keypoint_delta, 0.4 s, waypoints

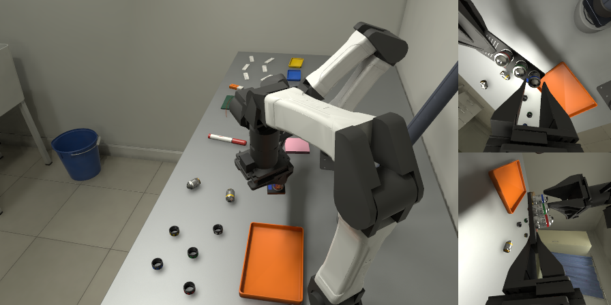R 95 554 748, -44 23 -87, -2 -97 -25, 7. L 98 534 640, 2 97 25, 44 22 -87, 31. Camera 687, -2 59 81, 100 3 0

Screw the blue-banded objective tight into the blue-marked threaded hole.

R500500500500493498500507502 L500513503510496513487503487
